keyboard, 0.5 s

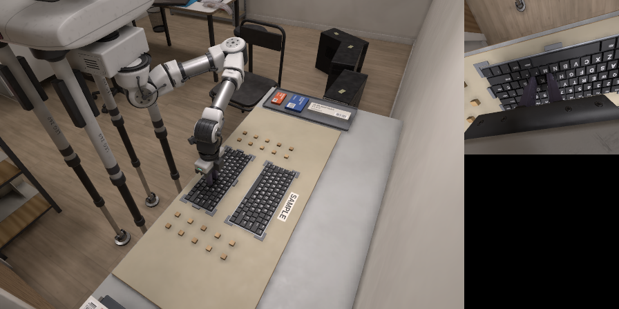R -111 775 654, -3 100 2, 51 0 86, 21. Base. Camera 807, -4 71 70, 100 5 0

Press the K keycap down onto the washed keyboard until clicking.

> a3 r5 w3 i2 j4 x21
